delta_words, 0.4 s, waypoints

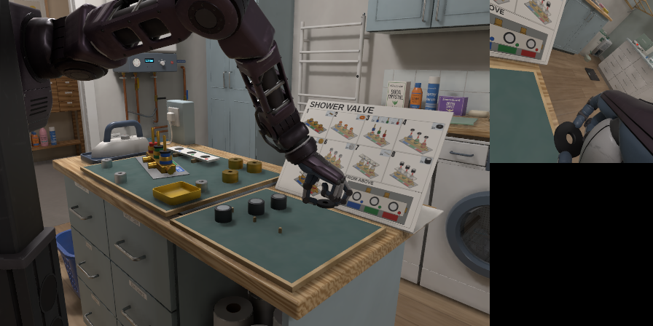R 162 282 690, 0 100 0, 99 0 -16, 19, tips 14 18 90, 14 62 91, 6 37 54, -9 35 48, -18 35 44. Base. Camera 372, 0 27 96, 100 0 0

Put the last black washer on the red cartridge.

R up 1 away 1 tipaway 0 close 15t500503499i501496499m500500500r500500500l500500500 B541525516
